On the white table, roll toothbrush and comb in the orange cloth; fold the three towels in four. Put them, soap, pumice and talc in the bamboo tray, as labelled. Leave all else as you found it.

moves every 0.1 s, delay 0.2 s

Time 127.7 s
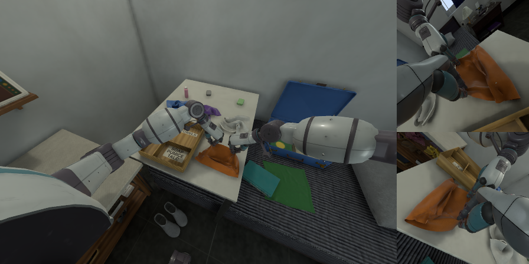C549 R552661351504599511408500539000t521551653i532566656m507557653e643552266 L522660365504599510407500538000t520452654i527436655m506439655e405622314 E522549

hold
hold
R501500500
hold
hold
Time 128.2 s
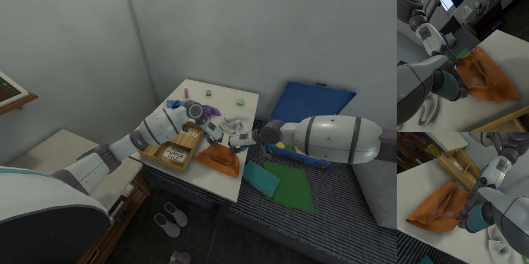C549 R552660350506599513408500538000t521551653i532566656m507557653e643549266 L522658364506599513407500538000t520452654i527436655m506439655e403622312 E522549

hold
hold
hold
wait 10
R499497495503500499500 L498496495503500499500
R497493490506500498500 L496492490506500498500
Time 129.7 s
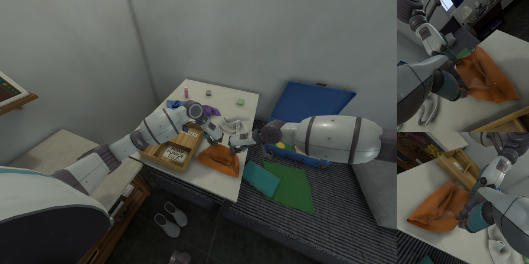C549 R552660349506599513408500538000t521551653i532566656m507557653e644549266 L522658364506599513407500538000t520452654i527436655m506439655e403622313 E522549

R495490487508500497500e504486495 L494490488507500497500
R494491487507500497500e505492493 L494491487507500497500
R494493487506500497500e507504489 L494492488507500497500
R495494488506500497500e510513484 L494492488507500497500
R496496488507500497500e511517482 L494494487506500497500
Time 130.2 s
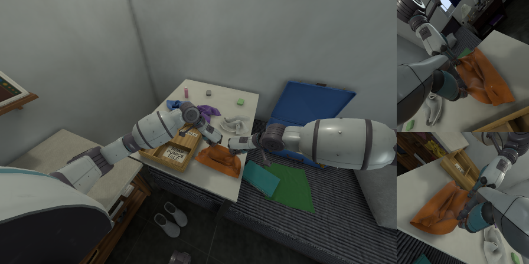C549 R550656345510597523408500538000t521551653i532566656m507558653e646544264 L520654359510597524407500538000t520452654i527436655m506439655e397622309 E522549

R496496487507500497500e510520482 L494495486506500497500
R495496486507500497500e509521481 L494496486507500497500
R494497486507500497500 L493497485507500497500
R495498487507500497500 L493497486507500497500
R495501486506500497500 L493500485506500498500
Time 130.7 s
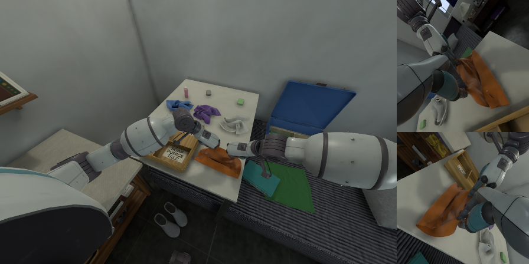C549 R547653338515592536408500538000t521551653i532566656m507558653e651555253 L517650352515592537407500538000t520452654i527436655m506439655e385621301 E522549

R495502486507499497500 L494501486506500498500
R494503487507499497500 L494502486507500497500
R495506486507500497500 L493505486507500497500
R495506486507500497500 L493507487507500497500
R495507487507500497500 L494508487507500497500
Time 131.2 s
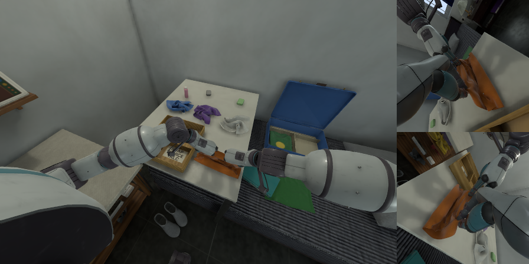C549 R545654332519587546407500538000t521552653i532566656m507558653e653564247 L514651345519586546407500538000t520452654i527436655m506439654e378620294 E522549

R495508488507500497500 L494508487507500497500
R496510488507500497500 L494510487507500497500
R496510488507500497500 L495511488507500497500
R496511489507500497500 L495511488507500497500
R496512489507500497500 L495512489506500498500
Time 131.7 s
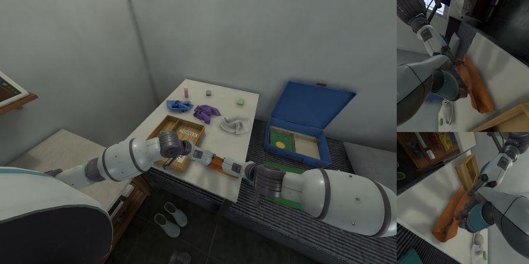C549 R543658325524579557407500538000t521552653i532566656m507558653e653579238 L511655338524578558407501538000t520452654i527436655m506439654e369620281 E522549

R496513490507500497500e496520489 L495513490506500498500
R496513491506500497500 L496512491506500498500
R497508494504500498500 L497507494504500498500
R499503498 L499503498
L500500500
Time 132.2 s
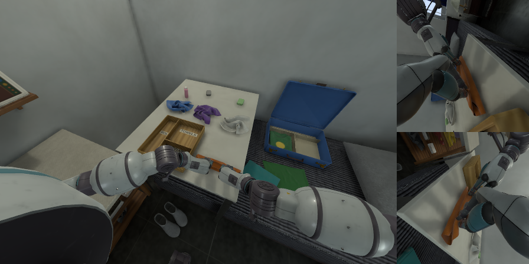C549 R541663321527571565408500538000t521552653i532566656m507558653e651588233 L509661334527571565407500538000t520452654i527436655m506439654e365621272 E522549

hold
hold
hold
hold
hold
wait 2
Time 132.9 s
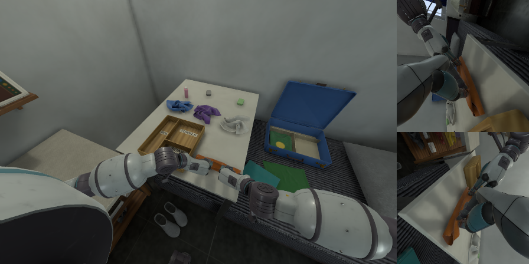C549 R541663321527571565408500538000t521552653i532566656m507558653e651588233 L509661334527571565407501538000t520452654i527436655m506439654e365621272 E522549

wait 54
R500502498507500497500 L499502499507500498500
R499503496513500494500 L499504497513500495500
R498505493516500493500 L498504494516500493500
R498503494517500493500e493525482 L498502494517500493500
R498504495516500493500 L498504495517500493500
R498504496516500493500 L498505496516500493500
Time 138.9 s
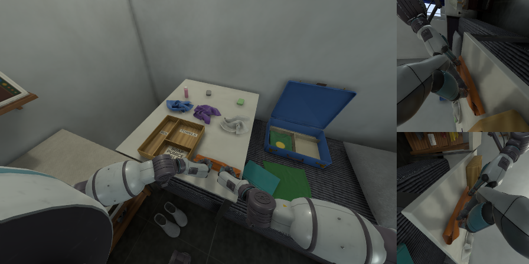C549 R540664320531559575408500538000t521552653i532566656m507558653e649596227 L509661333531559575408501538000t520452654i527436655m506439654e363623263 E522549

R499504496517500493500 L498505496517499493500
R499505495516500493500 L498505495516499494500
R499503496510500496500 L499503496510500496500
R499501498504500498500
L500500501501499500500
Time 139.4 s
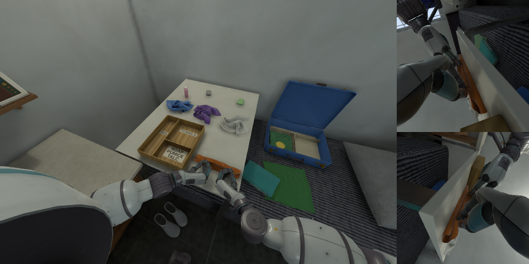C549 R540664318536531588408500538000t521552653i532566656m507558653e644607219 L508662331536531588408500538000t520452654i527436655m506439655e364628243 E522549

hold
hold
hold
hold
hold
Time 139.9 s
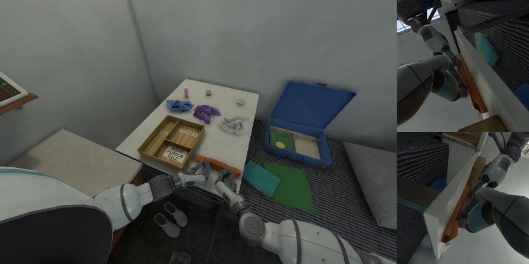C549 R540664318537528589408500538000t521552653i532566656m507558653e644608218 L508662331536527589407500538000t520452654i527436655m506439655e365629241 E522549

hold
Rt502519492i497485493m500498498 Lt504477491i502516494m500505497
Rt501505497i497497497m499508500 Lt503491496i502500500m500496499
Rt500491500i498510500m499518503 Lt502504498i502493499m500487500
Rt501487501i499509499m499515502 Lt501508499i500488500m500485500
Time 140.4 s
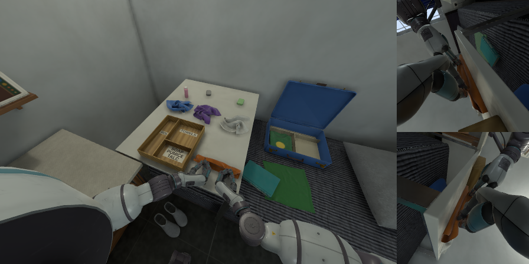C549 R540664318537528589408500538000t521552653i532567656m507558653e644608218 L508662331536527589407500538000t520453654i528436655m506439655e365629240 E522549

Rt501485501i500509499m500511501 Lt501510500i500484500m500488501
Rt500493501i500503500 Lt500506501i500491500
Rt500498500m500502500 Li500498499m500499500
Ri500499500 Li500502499
Lt500499500
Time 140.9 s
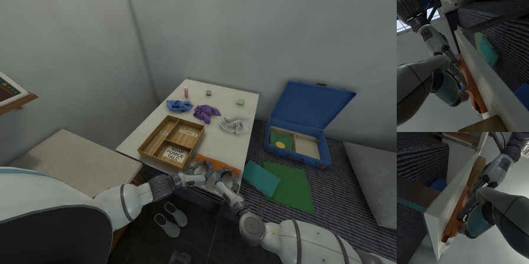C549 R540664318537528589408501538018t521539653i530577655m506576654e644608218 L508662331536527589407500538018t521461653i530422655m506423654e365629240 E522549

hold
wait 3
R500500501
hold
hold
hold
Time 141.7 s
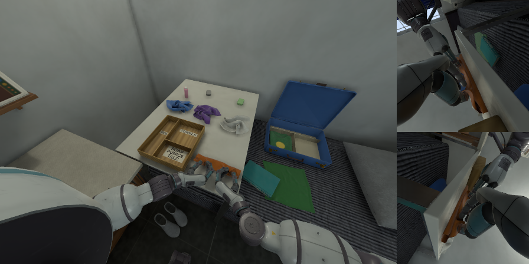C549 R540664318537528589408501538016t521539653i530576654m506576654e644608218 L508662331536527589407500538016t522460653i530423654m506423654e365629240 E522549

R499498496498500501500 L498497497497500501500
R497495492496500502500e504493501 L496494493495500502500
R497492491494500503500 L495493491494500502500
R497492491494500503500 L495494491494500502500
R497493491494500502500 L496494491494501503500
R497494491495500502500 L496494492495500503500
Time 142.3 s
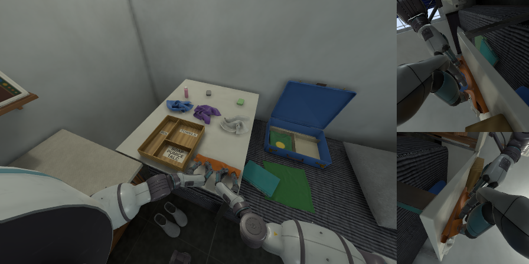C549 R539663316536533587408500538016t521539653i530576654m506576654e645606219 L506661329536533587407500538016t522460653i530423654m506423654e363627242 E522549

R498496495497500502500 L498496495497500501500
hold
L500500500
hold
hold
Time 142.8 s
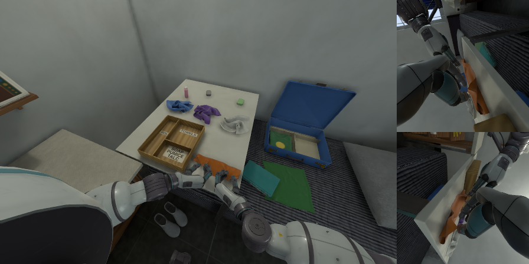C549 R537661312535540585407500538016t521539653i530576654m506576654e646604218 L505659325535540585408500538016t522460653i530423654m506423654e360624244 E522549

hold
hold
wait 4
R500500500499501500500t500499500i500501500m500501500 L500499500499499500500t500501500
R501497502496506503500t500496500i500504500m500504500 L501497502495495500500t500504500i500496500m500496500e511514486
R502494503494511506500t500492500i500508500m500508500 L501495504491490501500t500508500i500493500m500493500
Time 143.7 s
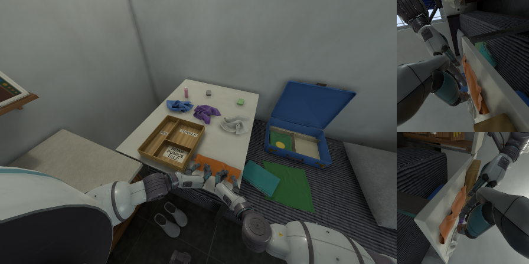C549 R538661312535541584408500538017t521539653i530576654m506577654e646604219 L505659325535540585407501538016t522460653i530423654m506423654e360624243 E522549

R502493503492513507500t500490500i500510500m500510500 L501494504489487501500t500510500i500490500m500490500
R502492503492513507500t500489500i500511500m500511500e493505513 L501492504489486501500t500511500i500489500m500489500
R502493503492513507500t500489500i500511500m500511500e492505514 L501494504489486501500t500511499i500489500m500489500
R502493504492513507500t500489500i500511500m500511500e491507513 L501493504489486501500t500511499i500489500m500489500
R502494504492514507500t500488500i500511500m500511500e491508512 L501494504489486501500t500512500i500489500m500489500
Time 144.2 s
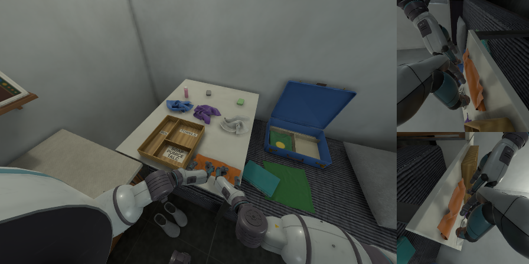C549 R539658313546556569418496558044t521526653i530590654m506591654e643607224 L504656328516556581401505517043t521474653i530410654m506410654e375637231 E522549

R503493504492514507500t500488500i500511500m500512500e491507513 L501493505489487501500t500512500i500489500m500488500
R502493504492513507500m500511500 L502493505490487501500i500492500m500488500
R503495504492513508500m501509500 L502495505489487500500m500490500
R503495505493513508500 L502495506489486500500
R504496505494513508500m500502500 L501495506489487499500m500499500
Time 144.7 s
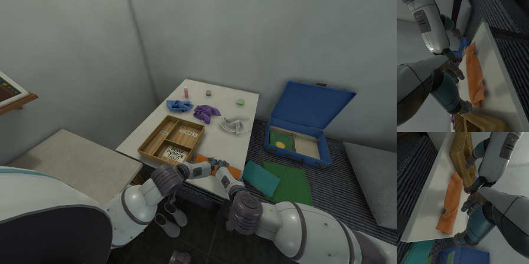C549 R541656314551570549433496574073t521512653i530604654m505605655e640610229 L504654329499570571400505494072t521488653i530396654m506395654e391647226 E522549

R504497505494513509500m500497500 L501496507489487498500m500503500
R504497505495513509500 L501498507489487498500m500504500
R504498505496513509500m500497500e496503504 L501498507490487497500
R505499505496513510500e497503502 L501499507490487497500
R505499506496512511500e498504499 L500500508490487496500e522507511
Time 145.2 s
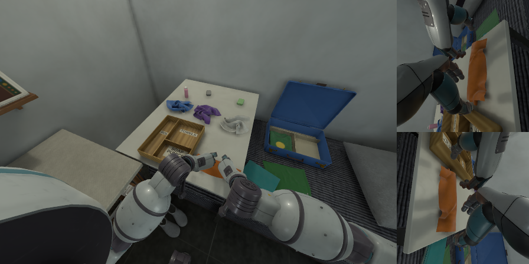C549 R543655316547584527456496590075t521510653i530605654m506606655e635614232 L503653332486584552405505468074t521489653i530395654m506394654e415657227 E522549

R506501505497512511500e498505496 L500502508490488495500e508504519
R506502506498512511500 L499502509490488494500e501501521
R506502506498512511500 L499502509490488494500e501500518
R506502506499512511500 L499502508491487493500e508501512
R506503505499513511500 L500503508491487493500e507502511
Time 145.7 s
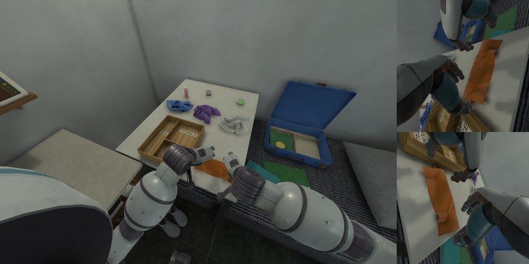C549 R546656318533593512478495597074t521510653i530605654m506606655e635616230 L503654335486594532416506446074t521489653i530395654m506394654e421659235 E522549

R506504505498513512500 L500504508490488493500e504501513
R506502506498512512500 L499502509491488494500e507500512
R506503505499512511500 L498503509491488494500e506500511
R507503504499512511500 L499504508490488493500e502500512
R507503504499512511500 L499503508490488493500e504500510
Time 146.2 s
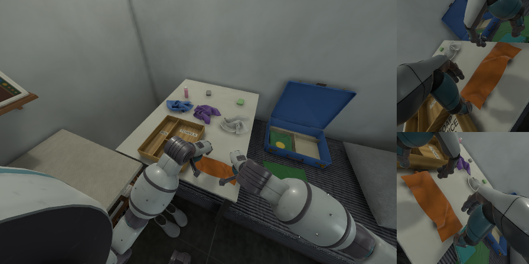C549 R548657321514599503502496600074t521510653i530605654m506606655e634618226 L503656339493599513431504428074t521489653i530395654m506394654e424660241 E522549

R507503505499512511500 L499502508491488494500e504500509
R504503503499507507500 L499502504495492496500e501500506
Le499500502
L500500500500500500500
hold
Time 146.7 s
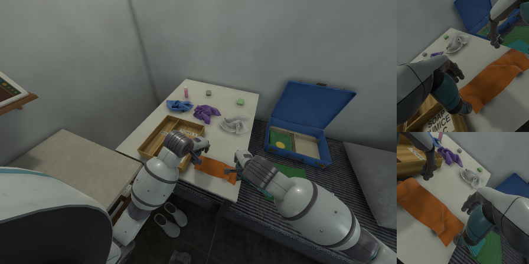C549 R550659322500600500518500598074t521510653i530605654m506606655e633620222 L503657341501600500444500417074t521489653i530395654m506394654e425659244 E522549

Rt500502500i500498500m500498500 L500501500t500497500i500503500m500502500
R500505501t500505500i500496500m500495500 L502505501t500496500i500504500m500505500
R499510502t501509500i500494500m500497500 L503510502t500491500i500506500m500502500
R498513502t500501500i500499500m500499500 L503512502t500499500i500501500
R498512502t500502500i500498500m500498500 L503512502t500498500i500502500m500501500
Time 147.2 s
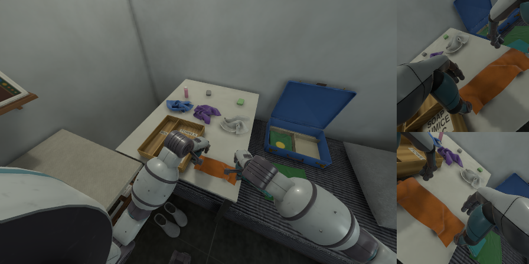C549 R549661323500600500518500598066t521515653i530601654m506602655e633621222 L504659342500600500444500417066t521485653i530399654m506398654e425659244 E522549

R499511501t500499500i500501500m500499500 L502511501t500502500i500499500m500502500
R500510500 L501510500
R500509500 L500509500
R500509500 L500509500
R500509500 L500509500
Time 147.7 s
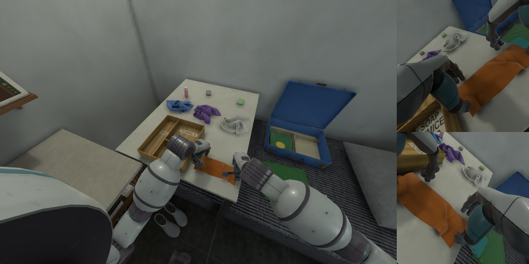C549 R549666323500600500518500598065t522516653i530601654m506601655e631623221 L504665342500600500444500417065t521485653i530399654m506399654e425660242 E522549

R500508500 L500509500
R500505500 L500505500
hold
hold
hold
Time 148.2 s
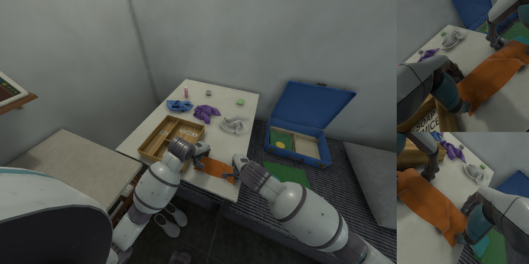C549 R549670323500600500518500598065t522516653i530601654m506601655e631624220 L505668342500600500444500417065t521485653i530399654m506399654e424660240 E522549

Rt500503500i500496500m500496500 Lt500496500i500504500m500503500
Rt500505500i500495500m500495500 Lt500495500i500505500m500505500
Ri500495500m500495500 Li500505500m500505500
Rt500504500i500495500m500495500 Lt500496500i500505500m500505500
Rt500504500i500495500m500495500 Lt500496500i500505500m500505500
Ri500495500m500495500 Lm500505500
Rt500504500i500495500m500495500 Lt500497500i500504500m500505500
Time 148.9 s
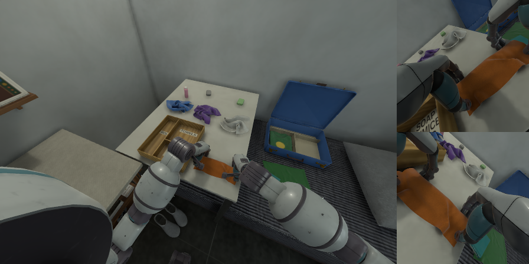C549 R549670323500600500518500598055t522520653i530595654m506595655e631624219 L505668342500600500444500417055t521480653i530405654m506405654e424660240 E522549

Rt500504500i500495500m500495500 Lt500497500i500504500m500505500
Rt499504500i500496500m500495500 Lt500496500i500504500m500505500
Rt499504500i500496500m500495500 Li500504500m500505500
Rt500504500i500496500m500495500 Lt500496500i500504500m500505500
Rt500505500i500496500m500495500 Lt500496500i500504500m500505500
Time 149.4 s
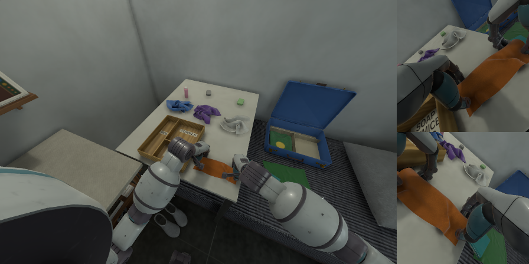C549 R549670323500600500518500598040t521526653i530587654m506587655e631624219 L505668342500600500444500417041t522475653i530412654m506413654e424660240 E522549

Rt500505500i500495500m500495500 Lt500496500i500504500m500505500
Rt500505500i500495500m500495500 Lt500496500i500504500m500505500
Rt500505500i500495500m500495500 Lt500496500i500504500m500505500
Rt500505500i500495500m500495500 Lt500496500i500505500m500505500
Rt500505500i500495500m500495500 Lt499496500i500505500m500505500
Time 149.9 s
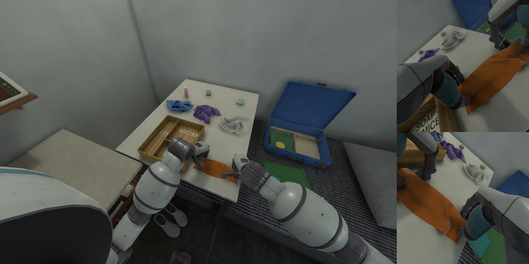C549 R549670323500600500518500598026t521533653i530580655m506579655e631624219 L505668342500600500444500417029t522469653i530418654m506421654e424660240 E522549

Rt500505500i500495500m500495500 Lt499496500i500505500m500505500
Rt500505500i500495500m500495500 Lt500496500i500505500m500505500
Rt500505500i500495500m500495500 Lt500495500i500505500m500505500
Rt500505500i500495500m500494500 Lt500495500i500506500m500505500
Rt500505500i500494500m500494500 Lt500495500i500506500m500505500
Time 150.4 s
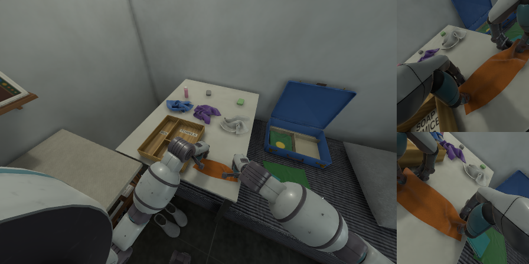C549 R549670323500600500518500598011t522540653i530573655m506571655e631624219 L505668342500600500444500417017t521464653i530424655m506429655e424660240 E522549

Rt500506500i500494500m500494500 Lt500495500m500505500
Rt500506499i500493499m500494499 Lt500494500i500501499m500505500
Rt500507500i500492499 Lt500493500m500506500
Rt500507500 Lt500492499
Rt500506498 Lt501496499m500501499
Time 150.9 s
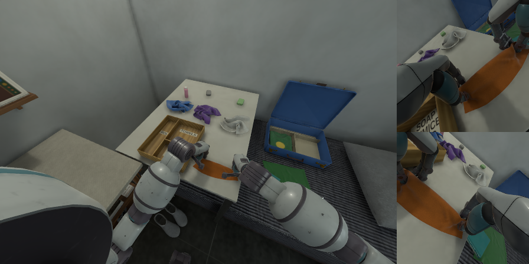C549 R549669323500600500518500598000t522546654i530567655m506563655e631624219 L505668342500600500444500417008t521460654i530428655m506435655e424660240 E522549

Rt501517494i499487495m500495498 Lt501487497i500509498m500504498
Rt502526490i498481492m500492496 Lt502479493i499514496m500507496
Rt503529489i498480492m500491496 Lt503473490i499518493m501509495
Rm501492496 Lt504474490m501509495
Li500516494
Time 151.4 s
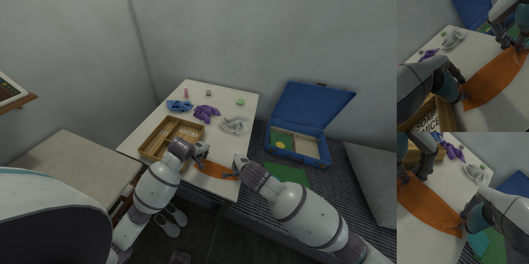C549 R549669323500600500518500598000t520547654i528565655m505560654e631624219 L504668342500600500444500417001t520455654i530429655m505438655e424660240 E522549

Lt503476491i500513495
hold
hold
hold
hold
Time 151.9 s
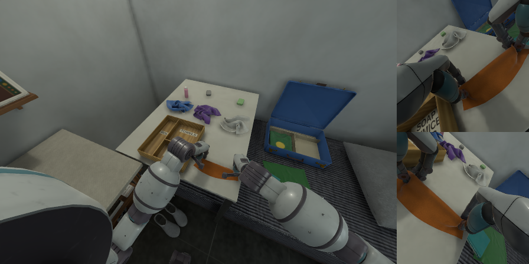C549 R549669323500600500518500598000t520546654i525565655m506560654e631624220 L504668342500600500444500417000t521454653i530433654m506437655e424660241 E522549

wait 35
R500497500t505532487i503478491m501492495 L500498500t504473489i499514494m501510495
R500494500t505534486i503477490m501491495 L500495500t504471488i499516493m501511494
R500491501i502476490 L500492500t504471488
R499491500 L500491500
R499491500e502496505 L500491500
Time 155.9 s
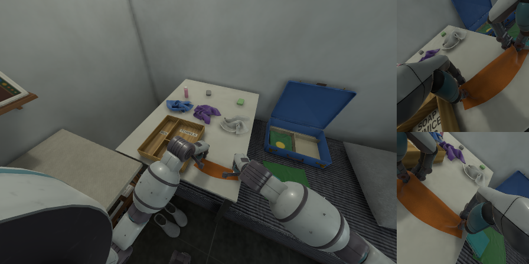C549 R549668323500600500518500598000t521547654i530564655m507561654e631623220 L504666342500600500444500417000t521454653i530433654m506437655e424659241 E522549

R500492500i500477490e503495505 L500491500
R501491501t505534486 L501491500
R500491500 L500491500
R500492500 L500492499
R500492500 L500492500
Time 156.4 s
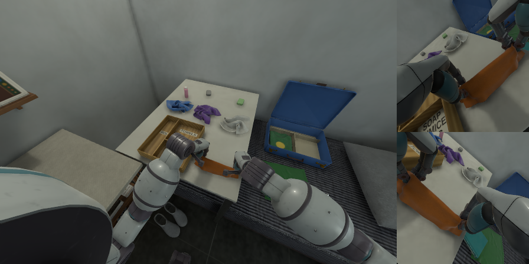C549 R549662323500600500518500598000t520546654i529564655m507560654e632621222 L504661342500600500444500417000t521453653i530433654m506437655e425659244 E522549

R500495500 L500495500
hold
hold
hold
hold
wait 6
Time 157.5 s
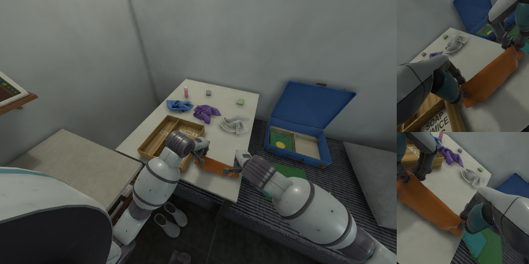C549 R549660323500600500518500598000t520546654i529564655m507560654e633621222 L504659342500600500444500417000t521453653i530433654m506437655e425659245 E522549

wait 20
R499485503 L498485500500499500500
R497471505500498500500 L496471501500498500500
R495466509500496500500 L494466502500496500500e499496522
R492473511499495500500 L491473502500495500500e488494524
R487481517500492500500 L485481503500492500500e489496515
R481490522500489500500 L480490503499489500500e495499502
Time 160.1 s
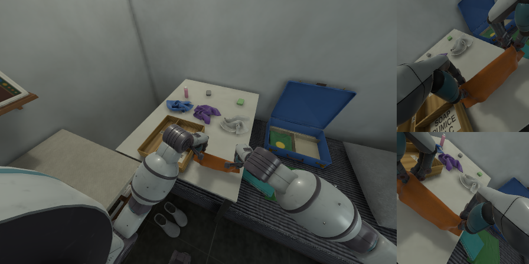C549 R548648327500600500513500599000t520546654i529564655m507560654e633618229 L502647343501600501448501415000t521453653i530433654m506437655e424658253 E522549

R478494526500487500500 L477494503499487500500e500501494
R477495527500486500500 L477496503500486500500
R476498527500486501500e491494528 L476498503500486500500
R476497528500486501500 L476498504500486500500
R475497528500486501500 L477499504500485501500
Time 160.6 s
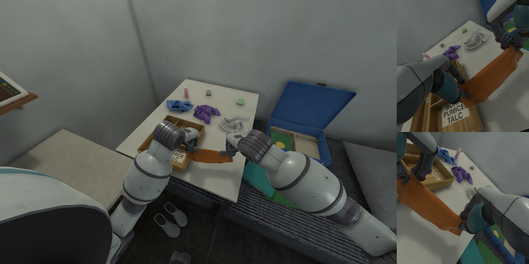C549 R537645340501600500490500599000t520546654i529564655m507560654e628615244 L489643344501600500469501405000t520453653i530433653m506437655e422658250 E522549

R475498527500486501500 L477499504500485501500
R475499526500487501500 L477498504500486500500
R474499525501487501500 L477498504500486500500
R473499525501487501500 L478499504500487501500
R474499524500488501500e484492527 L479500504500487501500
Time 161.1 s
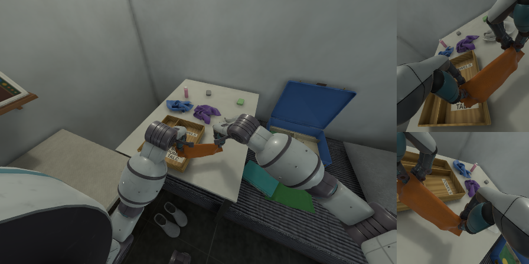C549 R525644352501600499468501595000t520546654i529564655m507560654e623613256 L478643346501600500491500400000t520453653i530433653m506437655e423659247 E522549

R473500523500489500500e483491527 L480500504500487500500
R473500523501489500500 L480500505500487500500
R472499523501489501500 L480500505500487501500e494498503
R471500522500489501500 L481501505500487501500e492498505
R471500522500489501500 L481500505500487500500e498499503
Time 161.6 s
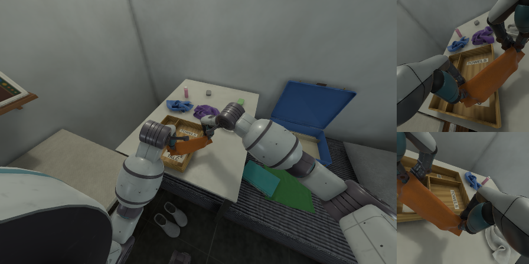C549 R511644365501600500448500585000t520546654i529564655m507560654e613609270 L466642349501600500515500401000t520453653i530433653m505437655e425659245 E522549

R471500522500490500500 L481500505500487500500e502500502
R472499522500490500500 L481500505500487501500e495498505
R472500521500489500500 L481501505500488501500e494498506
R471501521501489501500 L481501506500488500500e500500505
R471500521501490501500 L482501506500487500500e505501504
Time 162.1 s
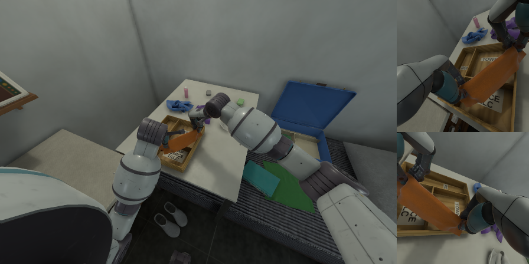C549 R496644377501600499432501573000t520546654i529564655m507560654e600605283 L456642351500600500537500407000t520453653i530433653m505437655e422659247 E522549

R471501520500490500500 L482500506500487500500e506500505
R471500520500490500500 L483500505500487501500
R470501519501490500500 L483501505500487501500
R470501518501490500500 L483502506500487500500
R469501518500491500500e470480520 L483502506500487500500
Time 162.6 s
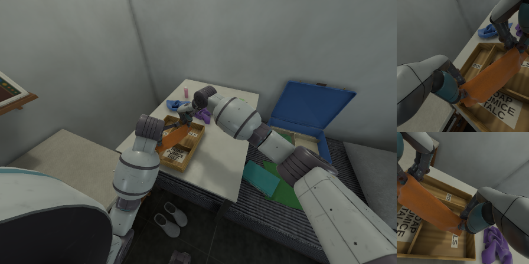C549 R480644388501600499419501558000t520546654i529564655m507560654e584600294 L446642354500600500558500418000t520453653i530433653m505437655e424659249 E522549

R469500518500491501500e472469523 L484501506500487501500
R469500518501491501500e471466522 L485501507500486501500
R469500517501491500500e466468520 L485501507500486501500
R469501517500490500500e460470518 L484501507500487500500e517501509
R469502517500490500500e454473514 L484502506500487500500e526502507
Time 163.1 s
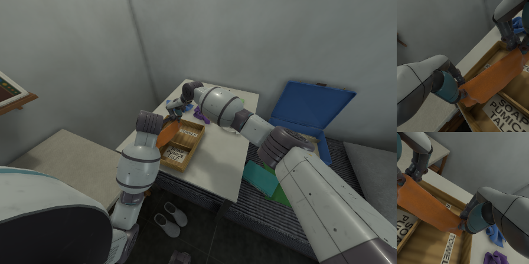C549 R464645397500600500410500543000t520546654i529564655m507560654e567588305 L438643357501600501576500435000t520453653i530433653m505437655e428659253 E522549

R472504516501492500500e453481509 L487505506500488500500e521501505
R478510513501494500500m500490495e454492503 L489511504499490501500e511501501
R487520508501496500500e465503498 L493520503e504502491
R495527503e478510496 L497527501500498501500e502503483
R500520501e490509497 L499520499e500503486
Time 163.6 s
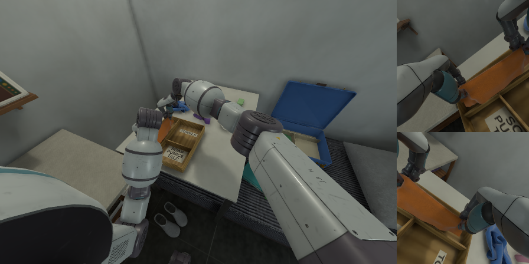C549 R449650405500600500404500528000t520547654i529564655m506560654e539578311 L431648360501600500588499452000t520453653i530434653m505437655e437660255 E522549

R501507501 L500508499
R501499501
hold
hold
hold
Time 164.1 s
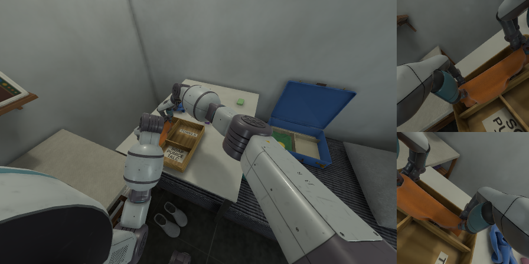C549 R449655405500600500404500528000t520547654i529564655m506560654e537580310 L430653360500600500588500452000t520453653i530434653m505437655e437660251 E522549

hold
hold
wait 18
R498499502501500503500 L497499500502500502500
R495499503502500506500 L495499501503500505500
R494500503502500507500 L494499502503500507500
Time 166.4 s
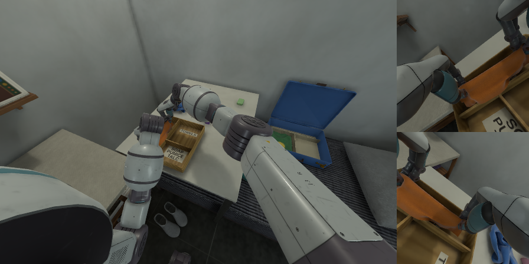C549 R448654405499600501404499528000t520547654i529564655m506560654e537580310 L430653360499600501588501452000t520453653i530434653m505437655e437660251 E522549

R494500503502500507500 L493499502504500507500
R495499503502500507500 L493500502504500506500
R495500502502500506500e503504499 L494500502503500506500
R497502502502500505500e503501500 L497502501502500504500
R499504501 L499505500502500503500
